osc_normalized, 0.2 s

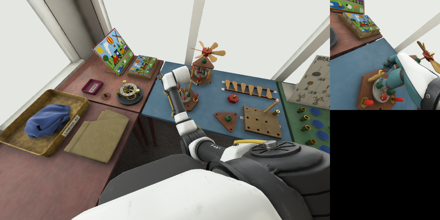R 585 -270 146, 8 -3 -100, 95 -30 8, 24, tips 15 27 124, 24 66 125, 6 67 126, -10 41 64, -22 39 60. Base. Camera 59 -26 732, 52 -18 -83, -32 -95 0

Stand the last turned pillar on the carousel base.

[-0.004, 0.002, 0.090, 0.000, 0.000, 0.000, 0.49, 0.000, 0.000, 0.000, 0.000, 0.000, 0.000, 0.000, 0.000, 0.000, 0.000, -0.001, 0.007, 0.000, 0.000, 0.000, 0.000, 0.000, 0.000]
